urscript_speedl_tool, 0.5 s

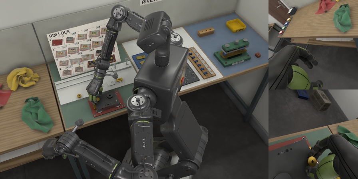R -246 1298 1032, 1 100 0, -56 0 -83, 21, tips 15 30 124, 23 65 125, 6 68 125, -10 40 66, -21 39 59. L -343 1068 556, 0 100 1, 92 0 -39, 36, tips 15 -21 125, 24 -72 126, 6 -72 126, -10 -40 66, -22 -39 60. Base. Camera 2169, -2 76 65, 100 2 0

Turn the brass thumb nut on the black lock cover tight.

speedl(in_tool([0.001, 0.002, 0.000, -0.01, -0.01, 0.46]), a=5) # right
rq_move(245) # right
set_thumb([0.002, 0.016, -0.006]) # right
set_index([-0.001, -0.005, -0.003]) # right
set_middle([0.000, -0.011, -0.004]) # right
set_ring([0.000, 0.000, -0.006]) # right
set_little([0.002, 0.000, -0.006]) # right
speedl(in_tool([0.000, 0.000, 0.000, 0.00, 0.00, 0.00]), a=5) # left
rq_move(158) # left
set_thumb([0.000, 0.000, 0.000]) # left
set_index([0.000, 0.000, 0.000]) # left
set_middle([0.000, 0.000, 0.000]) # left
set_ring([0.000, 0.000, 0.000]) # left
set_little([0.000, 0.000, 0.000]) # left
set_base([0.000, 0.000, 0.000])
